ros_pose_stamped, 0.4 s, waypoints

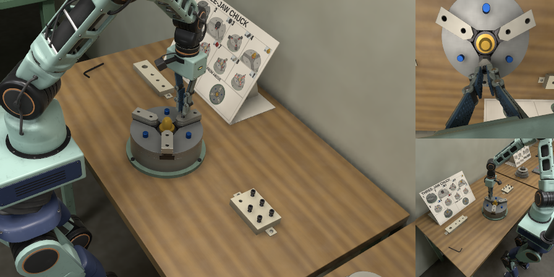R 443 0 148, -1 0 -100, -28 96 0, 11. Base. Camera -210 -955 1049, 47 59 -66, 82 -56 8
pose: {position: {x: 0.4429, y: 0.0003, z: 0.1478}, orientation: {x: 0.140, y: -0.990, z: 0.000, w: 0.003}}
gripper: {position: 0.0107}
base: {forward: 0.0000, left: 0.0000, turn_left: 0.000}

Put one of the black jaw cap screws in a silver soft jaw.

pose: {position: {x: 0.4430, y: 0.0002, z: 0.1385}, orientation: {x: 0.140, y: -0.990, z: 0.001, w: 0.003}}
gripper: {position: 0.0000}
base: {forward: -0.0001, left: 0.0001, turn_left: 0.000}
